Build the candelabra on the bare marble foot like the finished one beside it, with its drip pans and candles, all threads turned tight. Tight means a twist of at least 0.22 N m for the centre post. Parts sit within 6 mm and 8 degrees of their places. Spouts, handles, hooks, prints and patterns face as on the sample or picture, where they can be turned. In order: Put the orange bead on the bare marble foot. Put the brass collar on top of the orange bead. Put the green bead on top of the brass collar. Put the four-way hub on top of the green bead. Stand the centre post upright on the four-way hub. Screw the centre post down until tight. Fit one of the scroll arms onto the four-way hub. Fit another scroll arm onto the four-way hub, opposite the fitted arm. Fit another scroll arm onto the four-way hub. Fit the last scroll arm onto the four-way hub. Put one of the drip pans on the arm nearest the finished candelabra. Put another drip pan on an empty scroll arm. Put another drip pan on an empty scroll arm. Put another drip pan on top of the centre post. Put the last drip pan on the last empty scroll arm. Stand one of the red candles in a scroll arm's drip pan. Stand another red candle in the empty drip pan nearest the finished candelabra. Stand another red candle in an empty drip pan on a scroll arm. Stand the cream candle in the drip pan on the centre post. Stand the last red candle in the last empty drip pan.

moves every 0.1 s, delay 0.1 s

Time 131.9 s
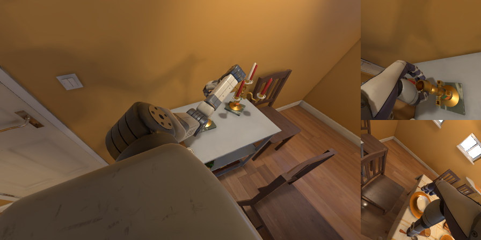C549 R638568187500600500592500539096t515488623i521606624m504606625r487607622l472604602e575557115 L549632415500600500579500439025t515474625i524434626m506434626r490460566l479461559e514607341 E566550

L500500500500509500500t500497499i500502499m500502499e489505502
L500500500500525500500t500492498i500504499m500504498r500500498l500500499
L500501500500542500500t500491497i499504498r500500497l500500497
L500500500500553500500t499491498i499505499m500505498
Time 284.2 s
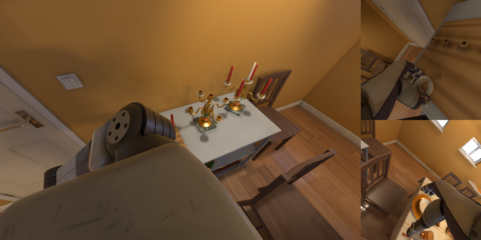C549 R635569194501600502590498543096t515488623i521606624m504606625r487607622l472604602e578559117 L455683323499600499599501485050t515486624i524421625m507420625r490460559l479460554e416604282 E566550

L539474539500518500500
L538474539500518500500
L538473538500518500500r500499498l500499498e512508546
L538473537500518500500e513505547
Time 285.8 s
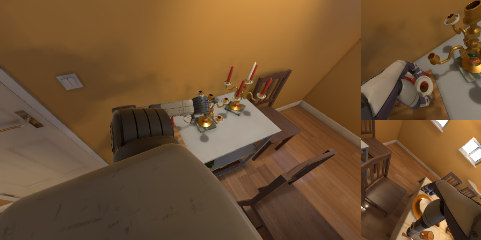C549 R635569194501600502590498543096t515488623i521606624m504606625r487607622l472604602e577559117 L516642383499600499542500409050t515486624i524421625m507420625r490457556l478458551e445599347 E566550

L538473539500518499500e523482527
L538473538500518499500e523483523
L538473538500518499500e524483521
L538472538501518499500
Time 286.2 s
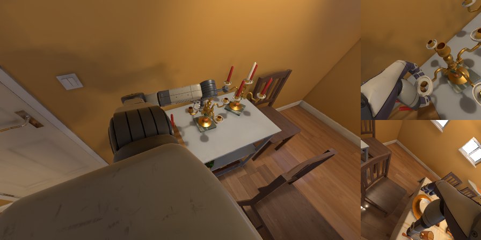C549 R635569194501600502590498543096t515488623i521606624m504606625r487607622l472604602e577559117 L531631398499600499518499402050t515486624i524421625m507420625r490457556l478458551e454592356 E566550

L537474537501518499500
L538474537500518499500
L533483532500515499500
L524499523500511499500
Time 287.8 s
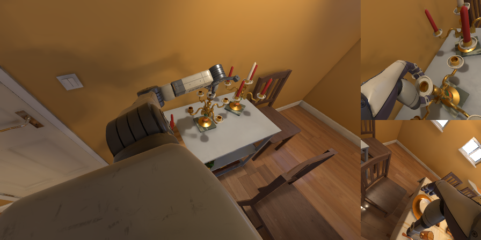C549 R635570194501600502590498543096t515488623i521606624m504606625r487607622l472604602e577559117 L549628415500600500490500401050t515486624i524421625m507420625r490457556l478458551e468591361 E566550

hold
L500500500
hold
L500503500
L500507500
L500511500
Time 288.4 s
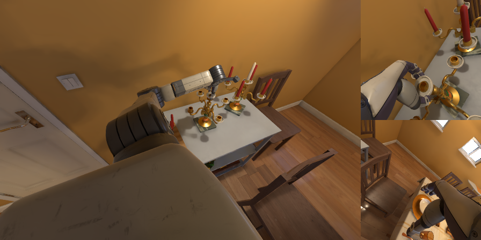C549 R635570194501600502590498543096t515488623i521606624m504606625r487607622l472604602e577559117 L549629415500600500490500401050t515486624i524421625m507420625r490457556l478458551e468591361 E566550

L500512500
L500510500
hold
hold
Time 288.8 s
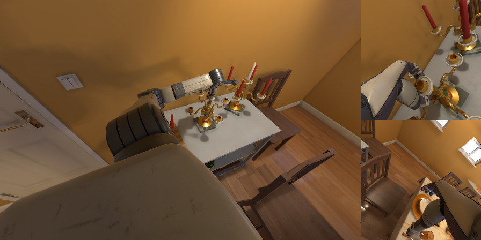C549 R635570194501600502590498543096t515488623i521606624m504606625r487607622l472604602e577559117 L549633415500600500490500401050t515486624i524421625m507421625r490457556l478458551e468593360 E566550

hold
Lt501492500i499504500m500504500
Lt499500500i500501500m500501500
L500500500t500502500i500498500m500498500
Lt500504500i500496500m500496500
Lt500508500i500490500m500490500r500501502l500501501
Lt500508500m500492500r500504504l501503503
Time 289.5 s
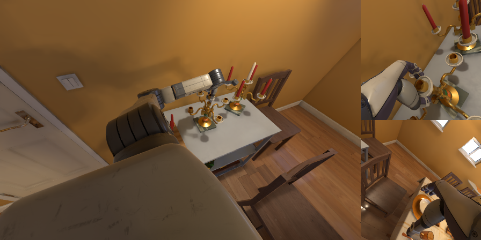C549 R635570194501600502590498543096t515488623i521606624m504606625r487607622l472604602e577559117 L549633415500600500490500401060t515491624i524416626m507415625r490457556l478459551e468593360 E566550

Lt500505500r500501505l501502505
Lt500501500r500501503
Li499500500r500499505l500500502
Ll500500502
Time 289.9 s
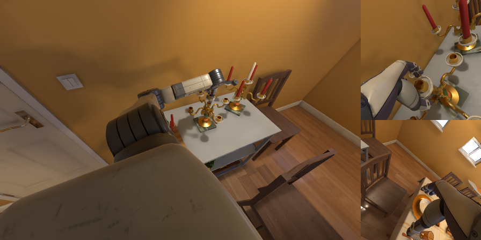C549 R635570194501600502590498543096t515488623i521606624m504606625r487607622l472604602e577559117 L549633415500600500490500401070t515496624i524411625m507411625r490459561l478461556e468593360 E566550

hold
Lr500500502l500500502
hold
L500497500t500501500i500499500m500499500l501500502
L500483500r500501501
L497469497500502500500
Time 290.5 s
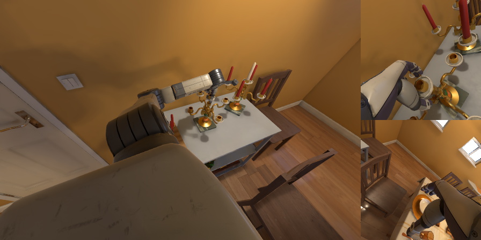C549 R635570194501600502590498543096t515488623i521606624m504606625r487607622l472604602e577559117 L549632415500600500490500401071t515496624i523410625m507410625r490459565l479461559e468592360 E566550

L484464487500507500500e474476507
L471470474499513501500e455475501
L464478465499517501500e451495487
L463484463499518500500e456516474
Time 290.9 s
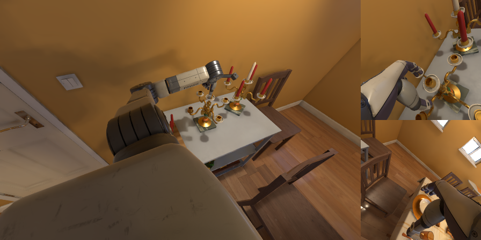C549 R635570194501600502590499543096t515488623i521606624m504606625r487607622l472604602e577559117 L541619409499600500479500402071t515496624i523410625m507410625r490460566l479461559e454585360 E566550

L460488463499519500500e457524466
L458488463499520501500
L456487461499520501500
L455487460499520501500
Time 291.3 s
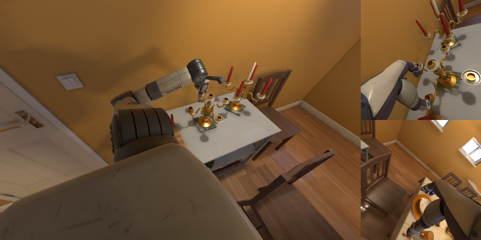C549 R635570194501600502590498543096t515488623i521606624m504606625r487607622l472604602e577559117 L526614394499600500454499411072t515496624i523410625m507410625r490460566l479461559e438594346 E566550

L455487460499520501500
L455487460499521501500
L455487459498521501500
L456489460498520501500
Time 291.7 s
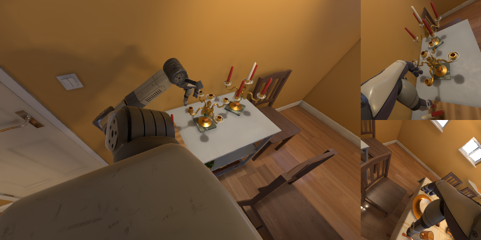C549 R635569194501600502590498543096t515488623i521606624m504606625r487607622l472604602e577559117 L509609379499600500432499427072t515496624i523410625m507410625r490460566l479461559e426600329 E566550

L455494459498521501500
L455501459499521501500
L456510459499521501500
L458519461499519500500
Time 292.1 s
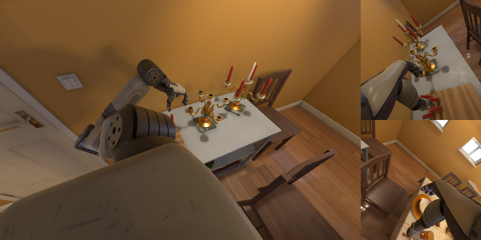C549 R635569194501600502590498543096t515488623i521606624m504606625r487607622l472604602e577559117 L492607363497600499414497449072t515496624i523410625m507410625r490460566l479461559e418603307 E566550

L461529464498518500500
L464537468498516500500
L467541470499516501500
L469542471499515501500
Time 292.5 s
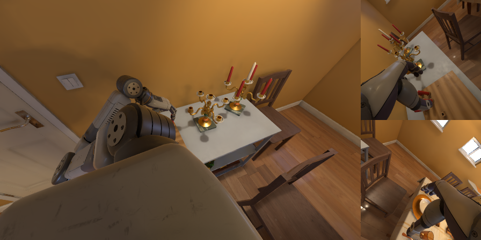C549 R635569194501600502590498543096t515488623i521606624m504606625r487607622l472604602e577559117 L477619349497600498405496470072t515496624i523410625m507410625r490460566l479461559e416604281 E566550

L469543471499515501500
L469543471499515500500
L469543471499515500500e493475463
L468543471500515501500e482460472
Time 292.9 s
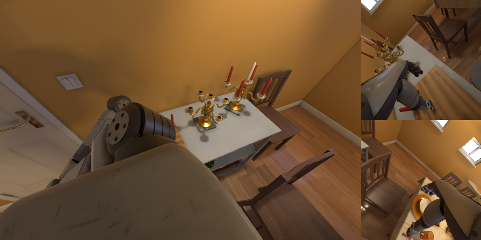C549 R635569194501600502590498543096t515488623i521606624m504606625r487607622l472604602e577559117 L464635338496600498401496490072t515496624i523410625m507410625r490460566l479461559e417600263 E566550

L467543471500515501500e477453482
L468543471500515501500e486467486
L468543471499515500500
L469543471499515500500
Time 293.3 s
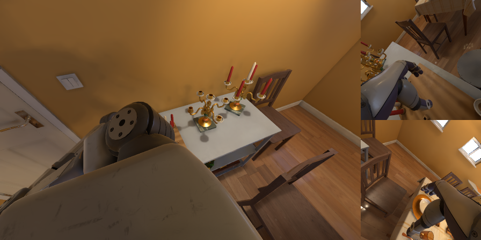C549 R635569194501600502590498543096t515488623i521606624m504606625r487607622l472604602e578559117 L452652326495600499401495510072t515496624i523410625m507410625r490460566l479461559e411586256 E566550

L469542471499515500500
L469542471500515501500
L469542471500515501500
L469542472500514501500
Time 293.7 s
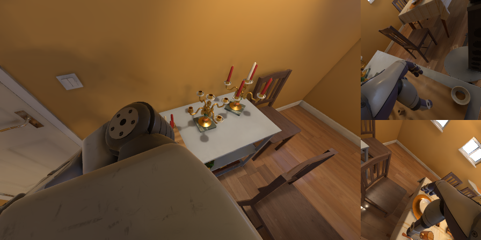C549 R635569194501600502590498543096t515488623i521606624m504606625r487607622l472604602e577559117 L439669315494600499405495530072t515496624i523410625m507410625r490460566l479461559e412586254 E566550

L473537475499513500500e499501504
L477531478499511500500e497500506
L485519486500507500500e497499505
L493509494500503501500
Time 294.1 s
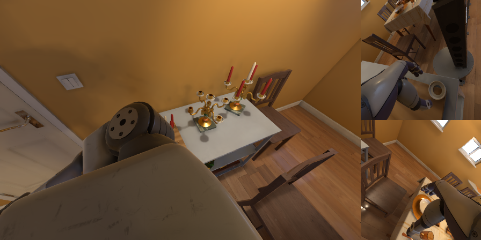C549 R635569194501600502590498543096t515488623i521606624m504606625r487607622l472604602e577559117 L429683305494600499411495545072t515496624i523410625m507410625r490460566l479461559e412587255 E566550

hold
hold
L501500500500500500500
L500503500500500499500
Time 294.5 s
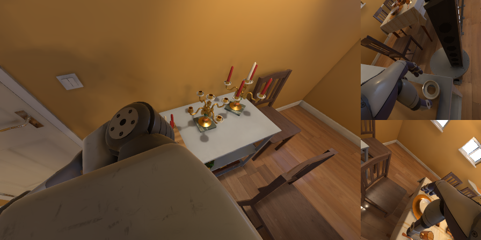C549 R635569194501600502590498543096t515488623i521606624m504606625r487607622l472604602e577559117 L428684305493600500412494547072t515496624i523410625m507410625r490460566l479461559e412587256 E566550

L499512500501500497500e499503507
L498521501502501496500e498505512
L498525501502501496500e500509512
L499523501e504513508
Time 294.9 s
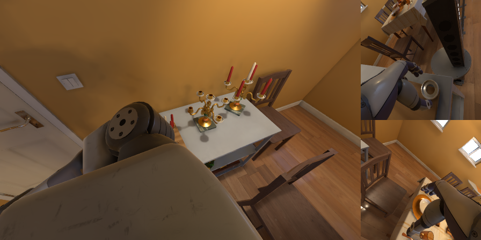C549 R635570194501600502590498543096t515488623i521606624m504606625r487607622l472604602e577559117 L428690305497600501412497547072t515496624i523410625m507410625r490460566l479461559e411589259 E566550

L499518500501500499500e507514503
L500513500e507512501
L500508500e505508500
L500503500
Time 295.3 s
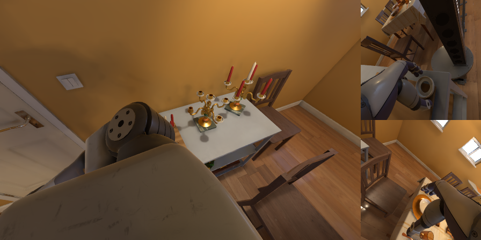C549 R635569194501600502590498543096t515488623i521606624m504606625r487607622l472604602e577559117 L428697305499600502412498547072t515496624i523410625m507410625r490460566l479461559e414594260 E566550

hold
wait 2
Lt500498500i500502500m500502500
Lt500495500i500505500m500505500
hold
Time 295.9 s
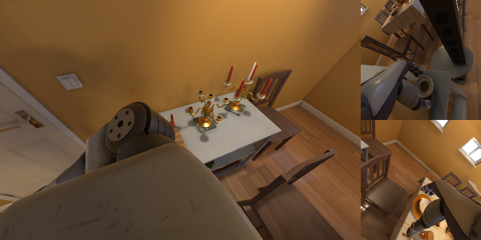C549 R635569194501600502590498543096t515488623i521606624m504606625r487607622l472604602e577559117 L428697305499600502412498547068t515495624i523412625m507412625r490460566l479461559e414594260 E566550

Lt500495500i500505500m500505500
Lt500496500i500505500m500505500
Lt500496500i500505500m500505500
Lt500496500i500505500m500505500
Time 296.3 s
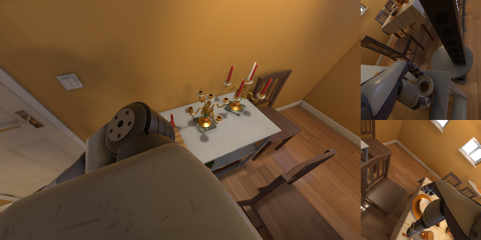C549 R635569194501600502590498543096t515488623i521606624m504606625r487607622l472604602e577559117 L428697305499600502412498547056t515489624i523418625m507418625r490460566l479461559e414594260 E566550

Lt500496500i500505500m500505500
Lt500501500i501500500m500505500
Lt500497500i500501500m500501500
Lt500490499i500503499m500503499r500500498l500500498
Lt501483498i499507499m500505498r500500497
Ll501500497
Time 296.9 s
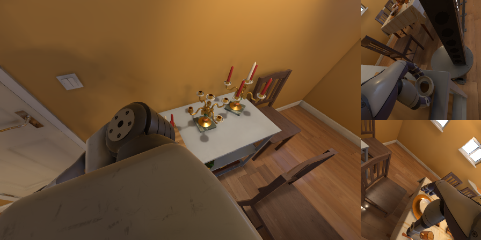C549 R635569194501600502590498543096t515488623i521606624m504606625r487607622l472604602e577559117 L428697305499600502412498547052t515488624i524421625m507421625r490460565l479461558e414594260 E566550

L500488500t501485498i499508499m499508498r500500497e494489499
L500472500i499509499r500500497l501500498e489478494
L500455500l500500498e494477482
L500445500m500508499r499500497l500500498e506486470
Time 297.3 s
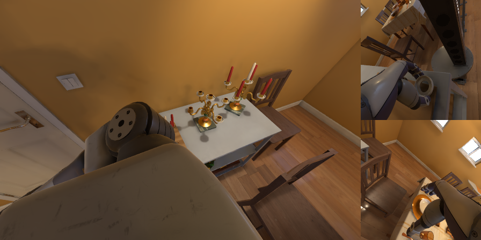C549 R635569194501600502590498543096t515488623i521606624m504606625r487607622l472604602e577559117 L428690305499600502412498547050t515487624i524421625m506421625r491460561l480461555e411588257 E566550

L502439501e513494468
L503437503r500499497l500499498e514497473
L511443512499499499500e507499487
L519452522e498500503
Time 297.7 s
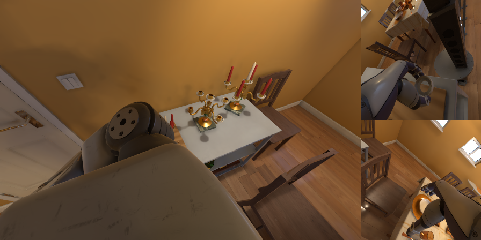C549 R635569194501600502590498543096t515488623i521606624m504606625r487607622l472604602e577559117 L428666306499600503412498547050t515487624i524421625m506422625r490459558l479460553e416585247 E566550

L529464534t500485498r499499498l500499499e489501520
L536475542e483502534
L541485546e490518541
L542490547500499499500r500498499l500499499e498530544
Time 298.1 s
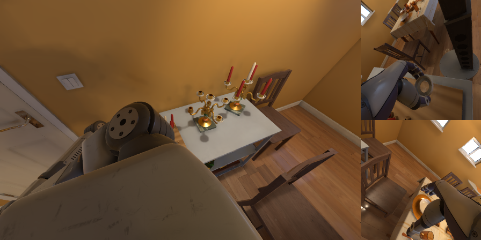C549 R635569194501600502590498543096t515488623i521606624m504606625r487607622l472604602e577559117 L440653319499600502412498547050t515487624i524421625m506422625r490458557l478459552e411588258 E566550

L541491546e502531546
L541491546e501524552
L540491546500499500500e503520554
L541491546
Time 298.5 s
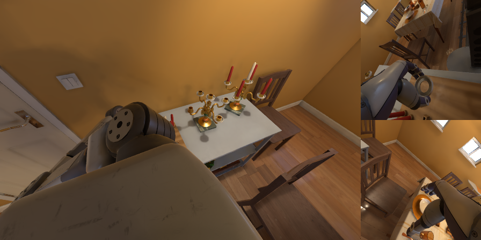C549 R635569194501600502590498543096t515488623i521606624m504606625r487607622l472604602e577559117 L457649337500600501411499546050t515487624i524421625m506422625r490457556l478458551e412598278 E566550

L541491546
L541491546500499499500
L541491546
L541491545
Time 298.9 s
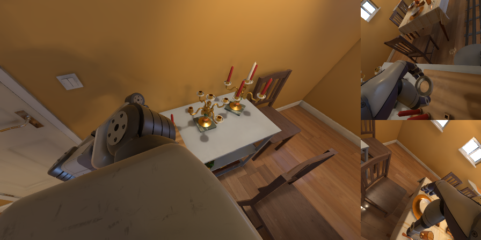C549 R635569194501600502590498543096t515488623i521606624m504606625r487607622l472604602e577559117 L473646355500600501411500545050t515487624i524421625m506422625r490457556l478458551e417603300 E566550

L541491546
L540491545
L541490546500499499500
L541491546
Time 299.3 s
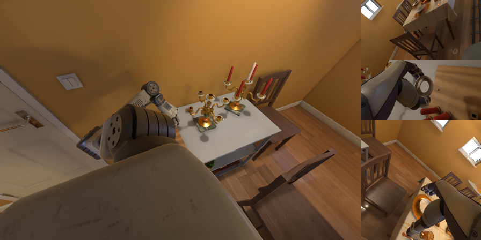C549 R635569194501600502590498543096t515488623i521606624m504606625r487607622l472604602e577559117 L491642375501600500410500544050t515487624i524421625m506422625r490457556l478458551e426604323 E566550

L541491546
L541491546
L541490545501499499500
L540491544
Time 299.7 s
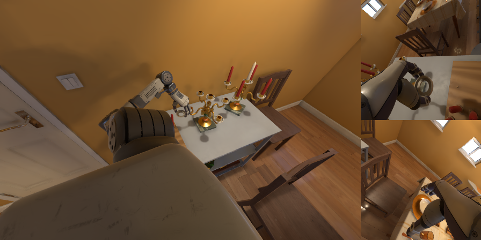C549 R635569194501600502590498543096t515488623i521606624m504606625r487607622l472604602e577559117 L505639391501600500410501544050t515487624i524421625m506422625r490457556l478458551e439600342 E566550

L533499537
L522511525
L510514512
L503508504
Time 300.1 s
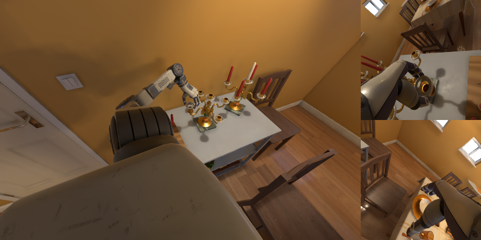C549 R635569194501600502590498543096t515488623i521606624m504606625r487607622l472604602e577559117 L517640403501600500410501543050t515487624i524421625m506422625r490457556l478458551e450597351 E566550

hold
hold
hold
L500505499501499500500
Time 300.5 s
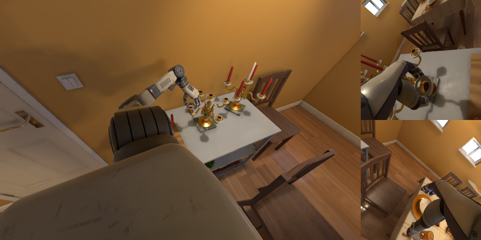C549 R635569194501600502590498543096t515488623i521606624m504606625r487607622l472604602e577559117 L517641404502600501410501543050t515487624i524421625m506422625r490457556l478458551e450597352 E566550

L500509498503499500500
L500512498
L500510498
L501507499
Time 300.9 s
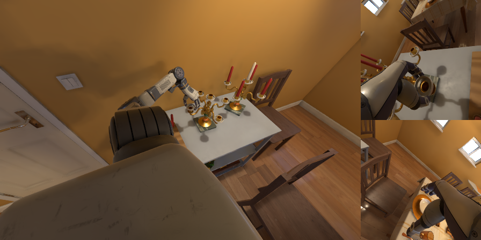C549 R635569194501600502590498543096t515488623i521606624m504606625r487607622l472604602e577559117 L517645404502600503409500542050t515487624i524421625m506422625r490457556l478458551e450599350 E566550

hold
hold
hold
hold
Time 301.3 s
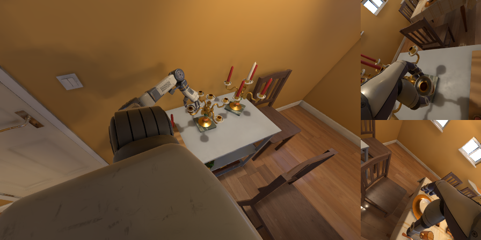C549 R635569194501600502590498543096t515488623i521606624m504606625r487607622l472604602e577559117 L517646404502600503409500542050t515487624i524421625m506422625r490457556l478458551e450599350 E566550

hold
L500504500
L501509500
L501512500
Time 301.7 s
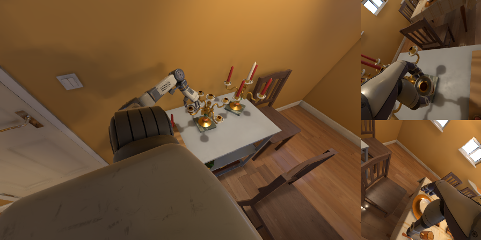C549 R635569194501600502590498543096t515488623i521606624m504606625r487607622l472604602e577559117 L517647404502600503409500542050t515487624i524421625m506422625r490457556l478458551e450599349 E566550

L501512500
hold
L501503500
hold
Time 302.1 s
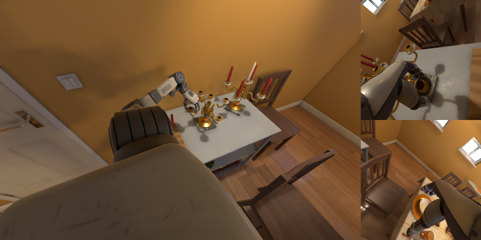C549 R635569194501600502590498543096t515488623i521606624m504606625r487607622l472604602e577559117 L518650404502600503409500542050t515487624i524422625m506422625r490457556l478458551e451600349 E566550

hold
Lt500492500i500504500m500504499
Lt500499500i500499500m500500501
Lt500502500i500498500m500498500
Lt500503500i500495500m500495500
Lt500508500i500490500m500489499r500501502l500501501
Lt500508500i500492500r500503504l501503503
